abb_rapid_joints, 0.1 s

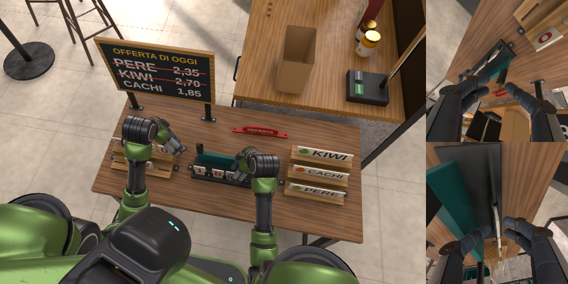R joints -10 -1 117 14 -77 -160, 480 -66 942, -10 42 -90, -99 -3 10, 21, tips 0 -19 145, 12 19 146, -12 19 146. L joints -4 7 132 -2 -105 -128, 494 131 1071, 9 -49 -87, 78 58 -24, 25, tips 0 22 145, 12 -21 146, -12 -21 146. Torso joints 671. Base. Camera 59 -91 1991, 45 10 -89, 19 -98 -2
T_ROB_R: MoveAbsJ [-9.7,-1.1,116.7,14.1,-77.1,-160.1], vmax, fine, tool0;
T_ROB_R: g_MoveTo 20.8;
T_ROB_R: Set_thumb [0.0,-18.9,144.6];
T_ROB_R: Set_index [11.5,18.7,146.2];
T_ROB_R: Set_middle [-11.5,19.4,146.1];
T_ROB_L: MoveAbsJ [-3.6,7.5,132.2,-2.0,-104.9,-128.3], vmax, fine, tool0;
T_ROB_L: g_MoveTo 25.5;
T_ROB_L: Set_thumb [0.0,22.0,145.4];
T_ROB_L: Set_index [11.5,-20.5,146.2];
T_ROB_L: Set_middle [-11.5,-20.6,146.2];
Set_torso [670.9];
Set_base [0.0,0.0,0.0];

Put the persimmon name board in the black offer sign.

T_ROB_R: MoveAbsJ [-9.9,0.8,122.4,13.7,-84.5,-158.2], vmax, fine, tool0;
T_ROB_R: g_MoveTo 26.2;
T_ROB_R: Set_thumb [0.0,-22.1,144.9];
T_ROB_R: Set_index [11.5,20.3,146.4];
T_ROB_R: Set_middle [-11.5,21.1,146.2];
T_ROB_L: MoveAbsJ [-12.4,13.9,131.3,-5.9,-105.3,-125.9], vmax, fine, tool0;
T_ROB_L: g_MoveTo 25.7;
T_ROB_L: Set_thumb [0.0,22.3,145.1];
T_ROB_L: Set_index [11.5,-20.9,146.2];
T_ROB_L: Set_middle [-11.5,-20.9,146.2];
Set_base [0.1,-0.1,0.0];
